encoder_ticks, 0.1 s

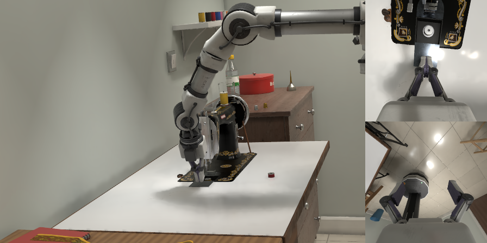R joints 123 0 68 0 -54 0, 679 -247 239, 0 0 -100, 0 -100 0, 96. L joints 107 51 69 19 -33 -108, 536 594 30, 29 -26 -92, -66 -75 0, 0. Torso joints 688. Camera -1066 1387 498, 89 -42 -16, -44 -89 -9
3442,2049,2822,2047,1429,2047,96,3262,2630,2838,2266,1670,821,0,688

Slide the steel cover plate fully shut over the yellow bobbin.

3443,2049,2823,2047,1430,2048,96,3236,2625,2824,2301,1668,792,0,688
